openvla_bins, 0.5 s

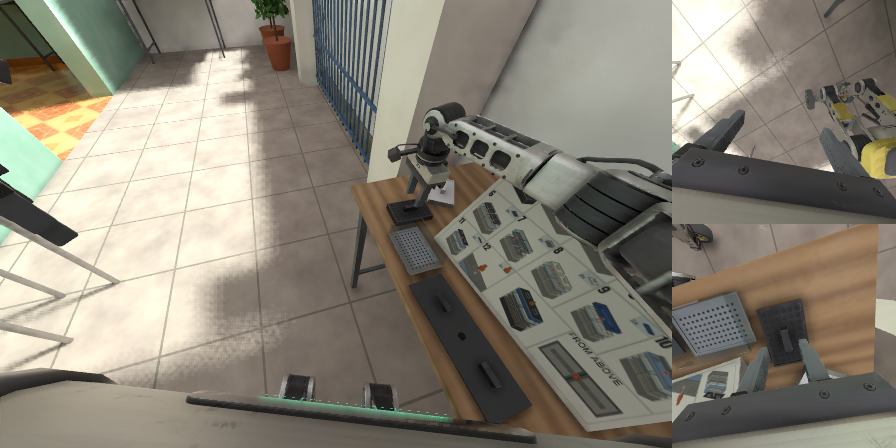R 216 -76 612, 0 62 79, -23 -76 60, 42. L -370 -10 275, 0 62 79, 88 38 -30, 104. Base. Head 5 52. Camera 512, 0 -62 -79

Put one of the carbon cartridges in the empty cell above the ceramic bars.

130 138 145 128 128 128 96 128 128 128 128 128 128 242 128 128 128 128 128
